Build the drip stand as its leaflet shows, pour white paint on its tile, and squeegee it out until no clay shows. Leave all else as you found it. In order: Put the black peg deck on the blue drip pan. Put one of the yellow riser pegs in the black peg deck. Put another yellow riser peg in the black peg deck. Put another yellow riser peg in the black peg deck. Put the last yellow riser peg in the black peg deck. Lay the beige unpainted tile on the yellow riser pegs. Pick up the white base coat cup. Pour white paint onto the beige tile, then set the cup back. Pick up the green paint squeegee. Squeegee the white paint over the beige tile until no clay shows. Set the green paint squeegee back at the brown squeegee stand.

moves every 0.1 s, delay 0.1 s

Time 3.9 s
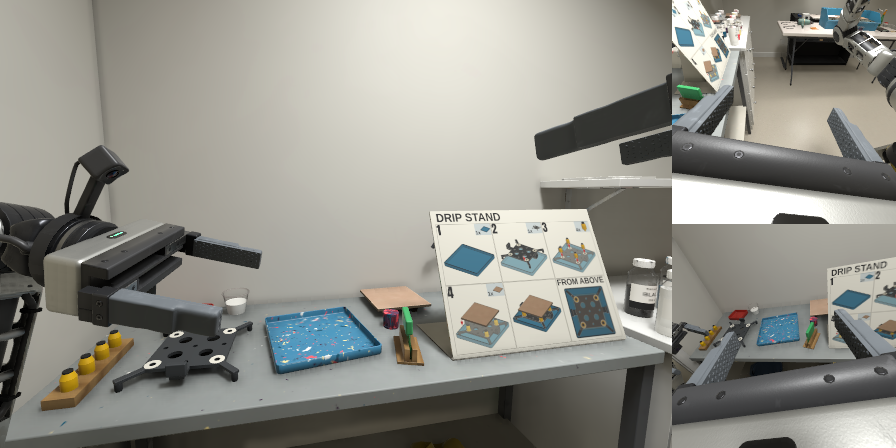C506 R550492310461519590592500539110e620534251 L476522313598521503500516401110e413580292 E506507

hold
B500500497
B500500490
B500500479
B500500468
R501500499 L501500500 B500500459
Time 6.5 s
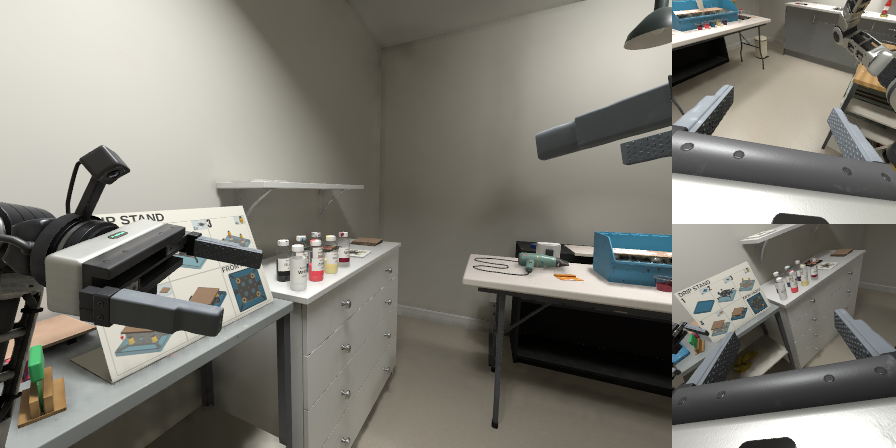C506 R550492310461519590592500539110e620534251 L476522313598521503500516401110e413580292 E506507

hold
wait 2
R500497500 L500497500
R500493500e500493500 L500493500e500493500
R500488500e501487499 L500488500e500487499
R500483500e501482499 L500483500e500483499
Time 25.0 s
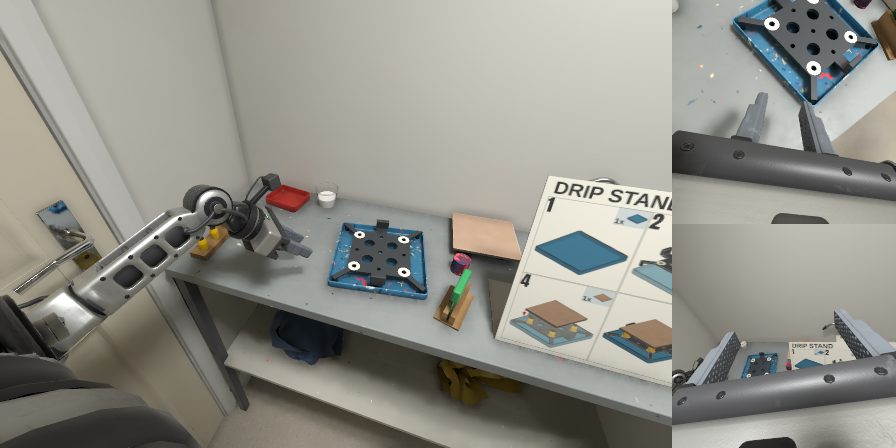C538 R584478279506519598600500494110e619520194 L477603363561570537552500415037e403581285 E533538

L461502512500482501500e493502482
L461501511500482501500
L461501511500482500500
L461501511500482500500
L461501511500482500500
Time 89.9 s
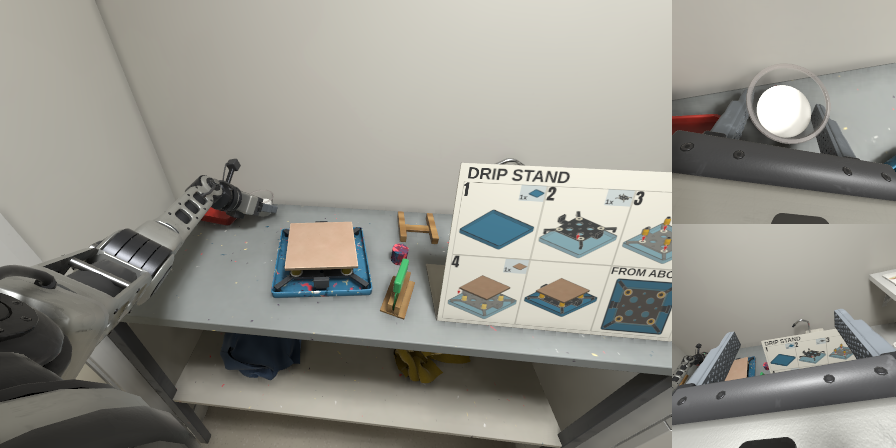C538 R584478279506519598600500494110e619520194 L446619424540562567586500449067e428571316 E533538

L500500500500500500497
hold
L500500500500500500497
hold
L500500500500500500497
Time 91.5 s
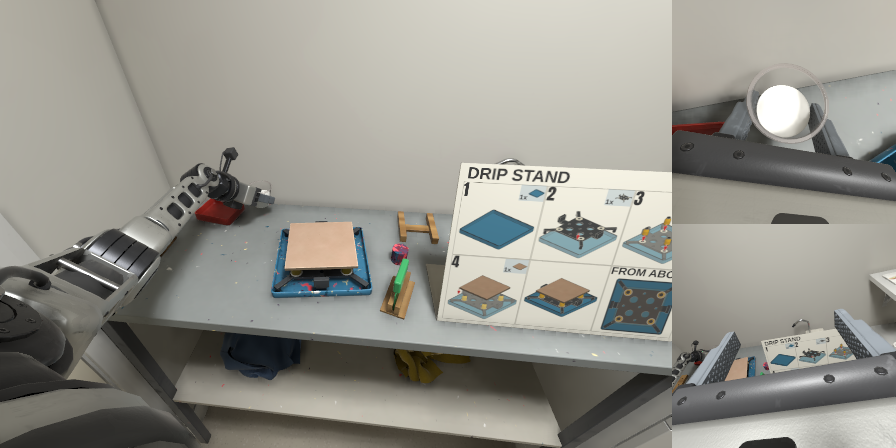C538 R584478279506519598600500494110e619520194 L446612424540562568586501449058e424570315 E533538

L507487499500502500500
L515474497500504500500e496498499
L523464490500507500500
L530462482499509499500
L533468471499512500500
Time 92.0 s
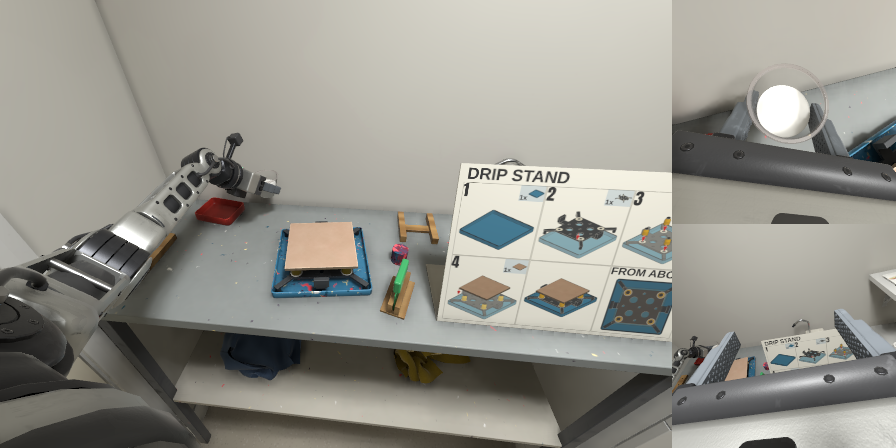C538 R584478279506519598600500494110e619520194 L454600421545562564582500442058e422570314 E533538

L534476462500515500500
L533486456500517500500
L532494452500518500500e485507483
L532500450500519499500
L533503451500518499500
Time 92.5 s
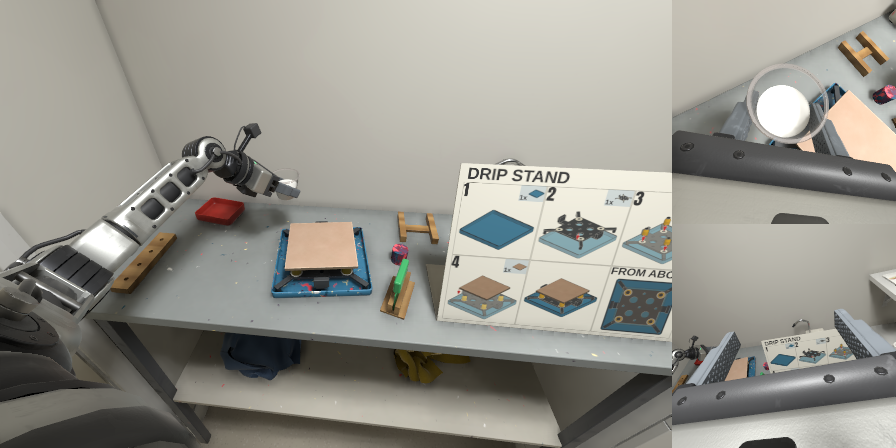C538 R584478279506519598600500494110e619520194 L472591399562562549562501421058e412570307 E533538

L535509458501517500500
L536515467502516501500
L526515483507513503500
L514511497513510505500
L505508503516508506500
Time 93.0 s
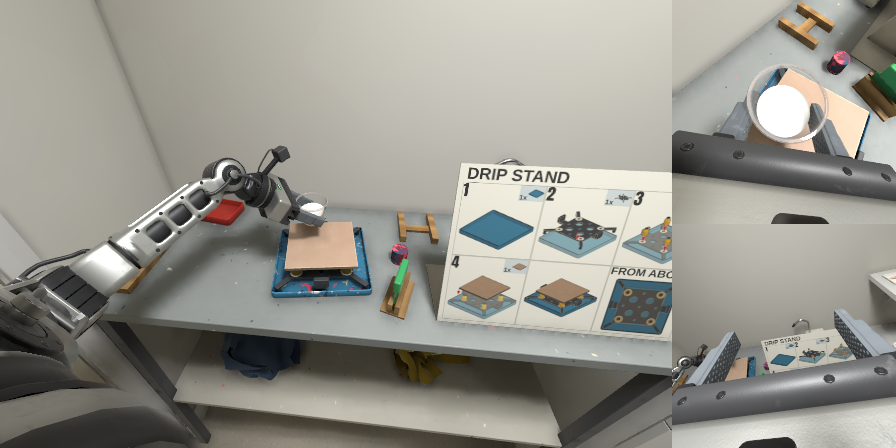C538 R584478279506519598600500494110e619520194 L488597382571561536536513408058e411575302 E533538

L502506504517508506500
L501503504517507505500
L502500504517507504500
L502498504517507504500
L502497503516506504500
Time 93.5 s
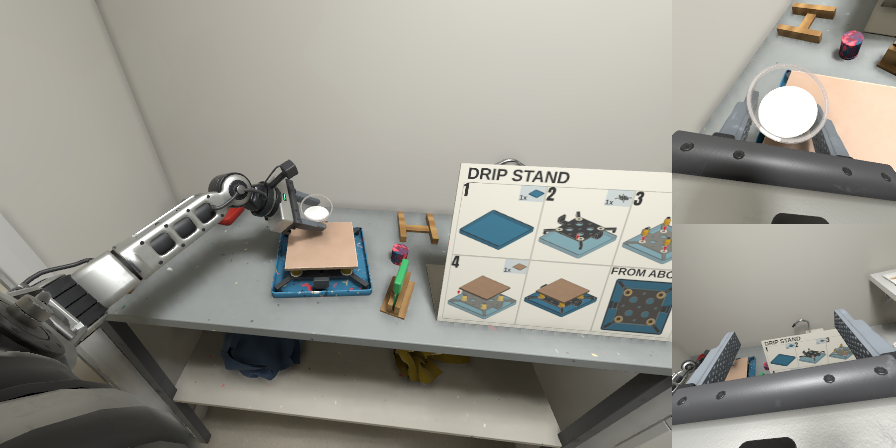C538 R584478279506519598600500494110e619520194 L489599385571555545521545413058e411577300 E533538

L502498502514505503500
L501499502510504502500
L501499501505502501500
hold
hold
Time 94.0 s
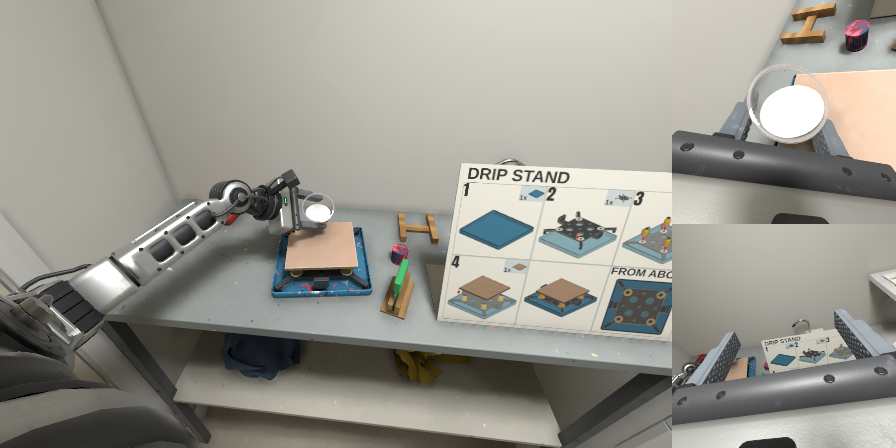C538 R584478279506519598600500494110e619520194 L490598385572550549514559420058e410578299 E533538

L500500500500500500500
hold
L500499500504502501500
L501498500507503501500
L501498500509504501500e501505496
L502497500510504501500
L502497501511504501500
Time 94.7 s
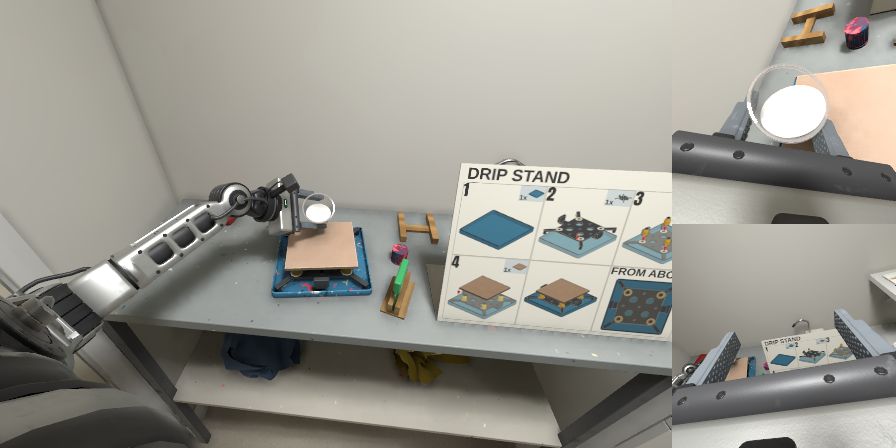C538 R584478279506519598600500494110e619520194 L490597385573546551509567427058e410579297 E533538

L502497500511504501500
L501497500510504501500
L502496500510504501500
L502497499510504500500
L502498499510504500500
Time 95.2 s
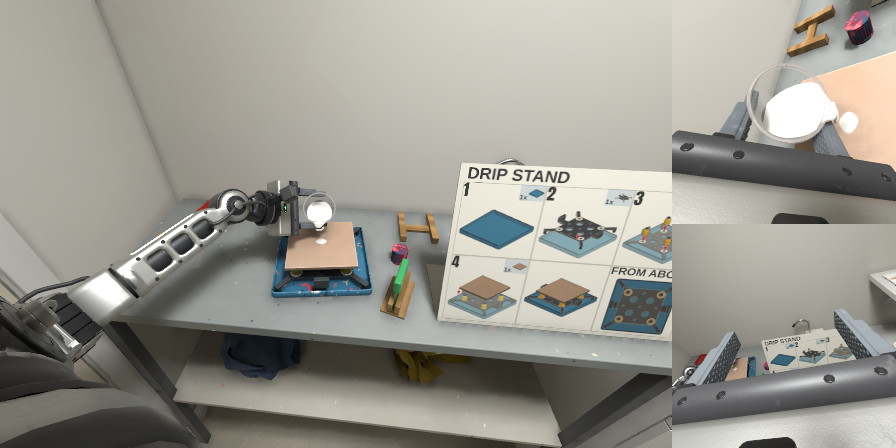C538 R584478279506519598600500494110e619520194 L491596385576538553503580439058e410580296 E533538

L502498499510504500500
L502497499510504500500
L502497498510504500500
L502496498511504500500
L502495498511504499500
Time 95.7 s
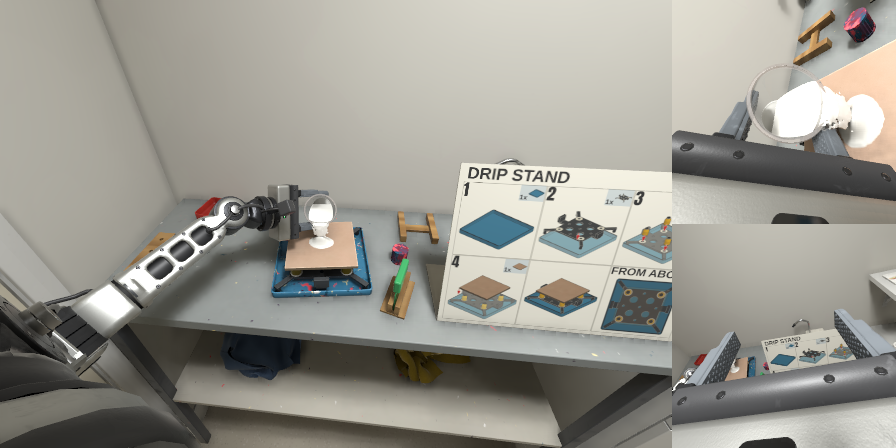C538 R584478279506519598600500494110e619520194 L492594385580526553498591458058e413585292 E533538

L502495498510504499500
L501495498510504499500
L501495497510504499500
L501495497510504499500
L502495497510505499500
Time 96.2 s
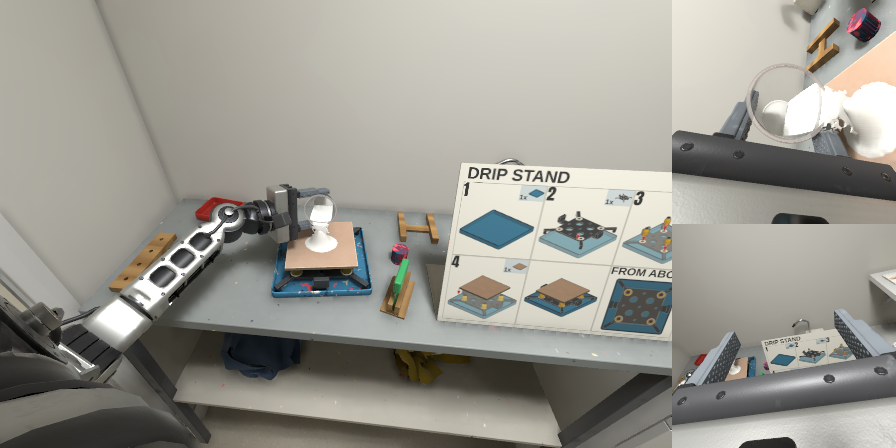C538 R584478279506519598600500494110e619520194 L493591384584516551498597474057e417589290 E533538

L502495498510504499500
L501495498508503499500
L500497498505502499500
hold
hold
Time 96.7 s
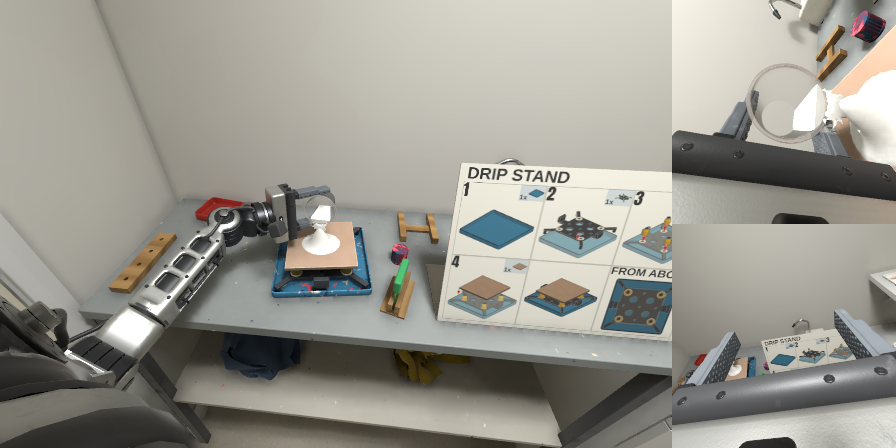C538 R584478279506519598600500494110e619520194 L493589382588506548498599490057e421592288 E533538

hold
hold
hold
L501501500
hold
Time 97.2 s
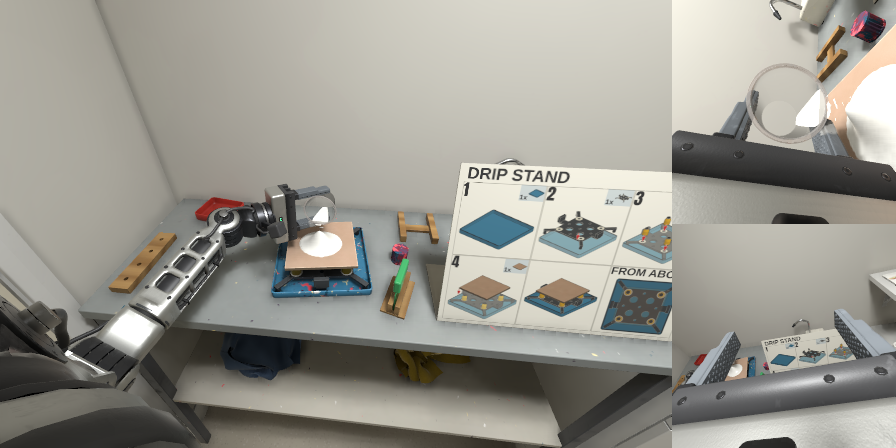C538 R584478279506519598600500494110e619520194 L493589382588506548498599490057e421592288 E533538

hold
hold
hold
hold
hold
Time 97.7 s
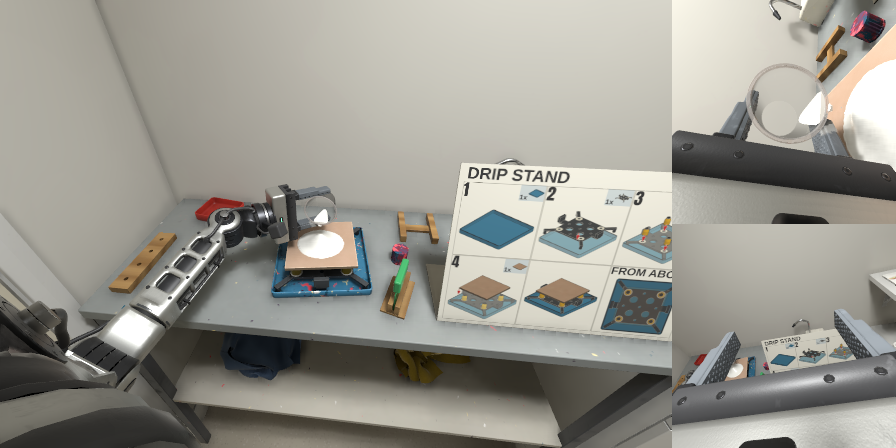C538 R584478279506519598600500494110e619520194 L494589382588506548498599490057e422593288 E533538

hold
hold
L500502502495498501500
L499505503490496501500
L498507503487495501500
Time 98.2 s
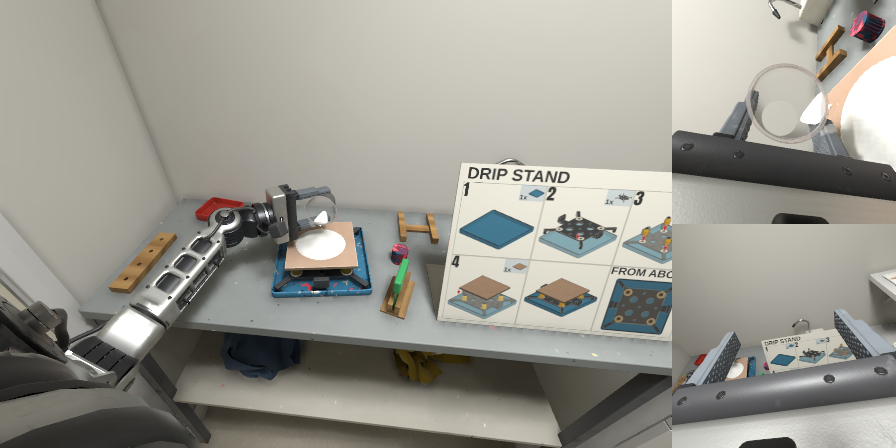C538 R584478279506519598600500494110e619520194 L494590383587509549498599485057e419591289 E533538

L498508504484494502500
L497507504483493502500
L497506503483493501500
L497507503483493500500
L497506503482493500500e492487509
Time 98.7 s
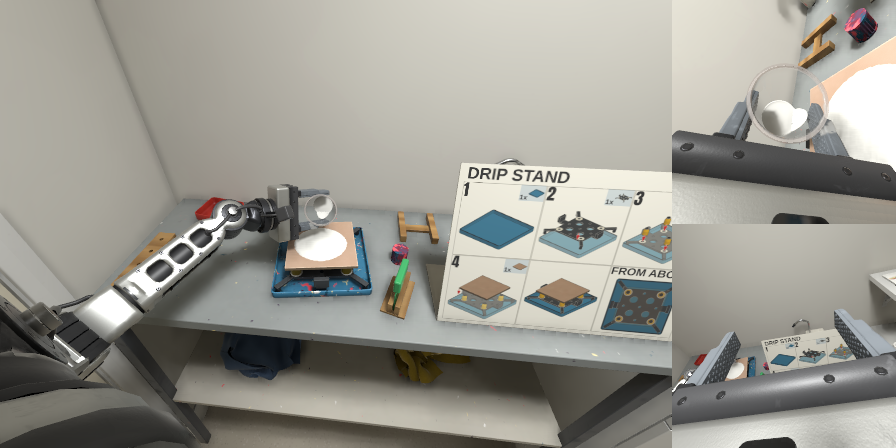C538 R584478279506519598600500494110e619520194 L493594384581525553498591459057e412584293 E533538

L497505502482493500500
L497505501483493499500
L497506500483493499500
L497505500482493498500
L497503500482493498500
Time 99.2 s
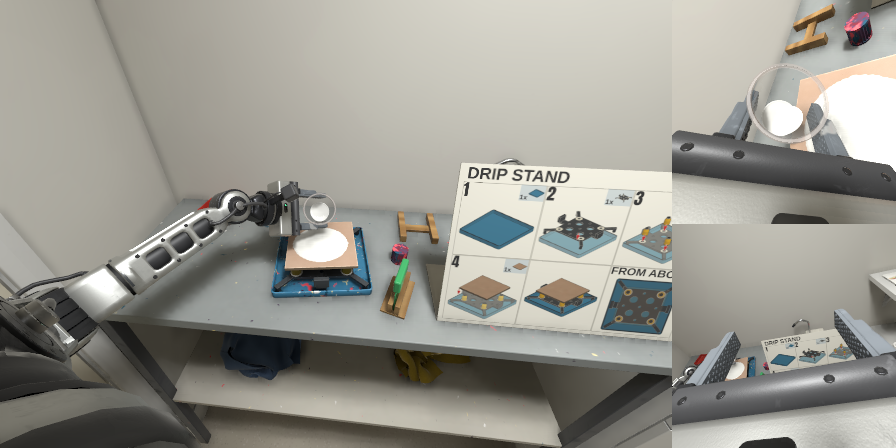C538 R584478279506519598600500494110e619520194 L491597385574542552506573432057e409578297 E533538

L496504499483494498500
L497503498483494497500
L498503497483493496500
L498502497483493496500
L498502497483493496500
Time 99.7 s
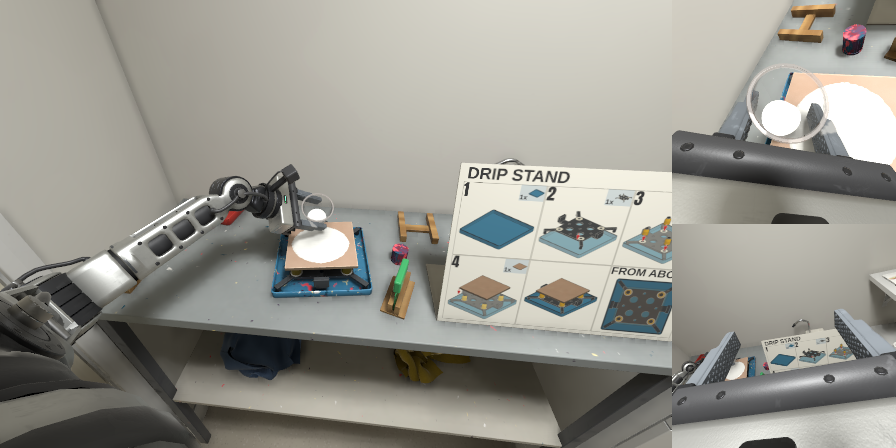C538 R584478279506519598600500494110e619520194 L489599385571554545520547414057e410575301 E533538

L498499497484493495500
L499497496484493495500
L499496495484493495500
L497495496485493494500
L485496501488491495500
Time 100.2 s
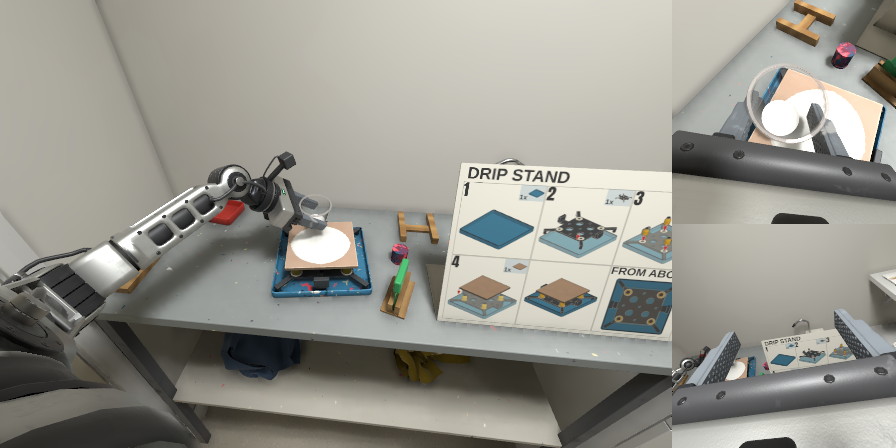C538 R584478279506519598600500494110e619520194 L488598382571561536536513408057e410573303 E533538

L472499508491489496500
L466504523495487498500e497499498
L467509538498485499500
L469512545500484500500
L470513547500483500500
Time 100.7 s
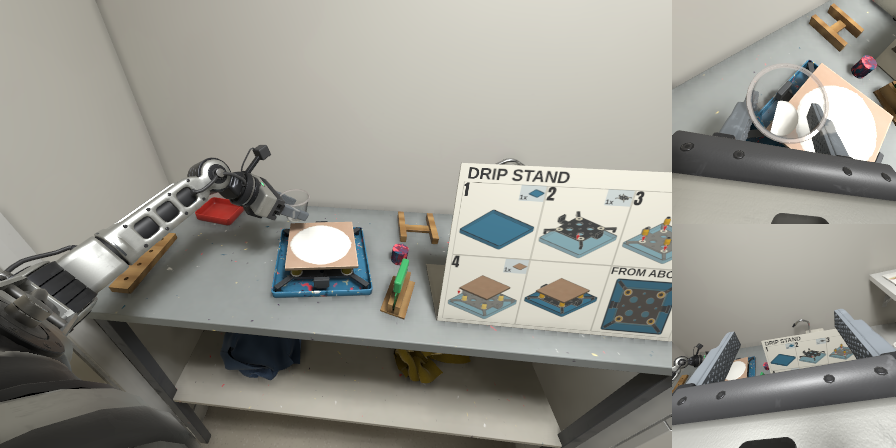C538 R584478279506519598600500494110e619520194 L473600394565562545557499418057e410573304 E533538

L470513547500483500500
L469512547501483501500
L467511545501483501500
L465511540501484501500
L468515526501488501500
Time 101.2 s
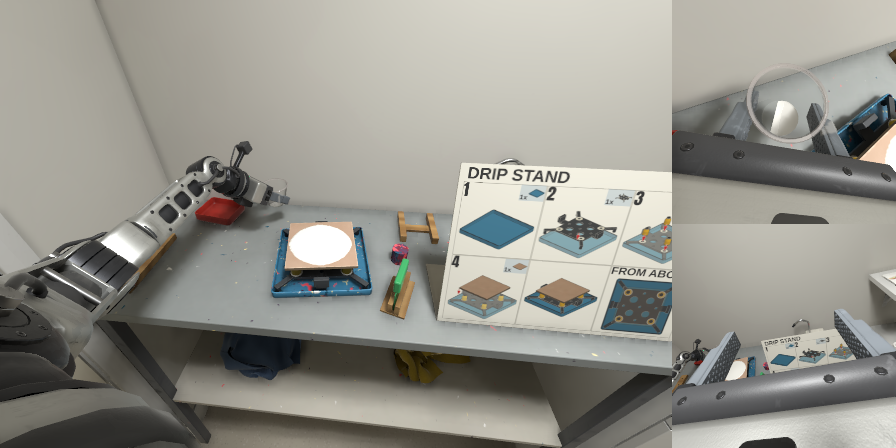C538 R584478279506519598600500494110e619520194 L458606417550562561578499437057e419571312 E533538

L474520512500492501500
L484523504
L494523501
L500519500
L501512500
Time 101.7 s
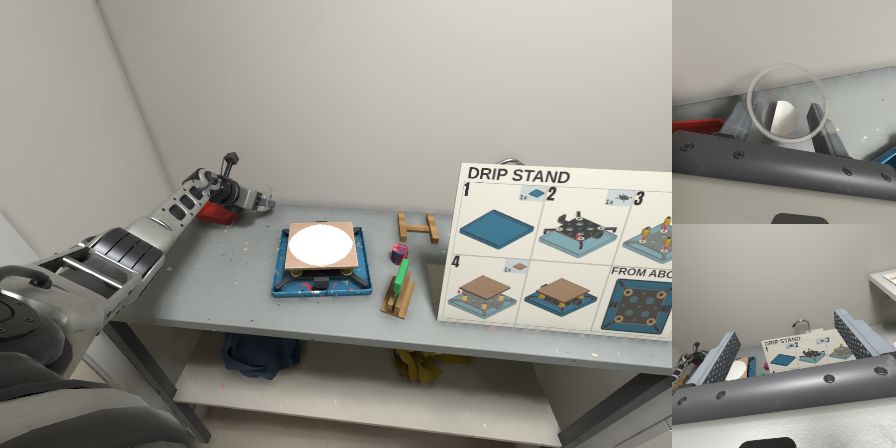C538 R584478279506519598600500494110e619520194 L446616424541562567585500448057e426570316 E533538

L500506500
hold
hold
L500501500
hold
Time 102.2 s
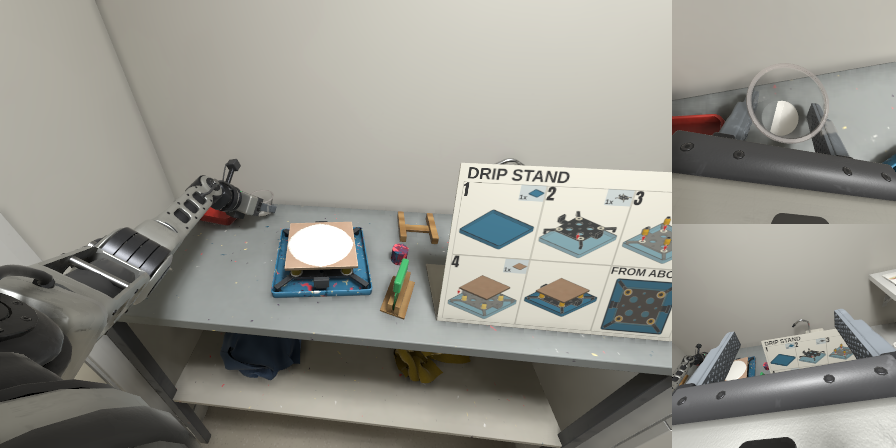C538 R584478279506519598600500494110e619520194 L446619424541562567585500448057e427571316 E533538

hold
hold
hold
hold
L500501500500500500534
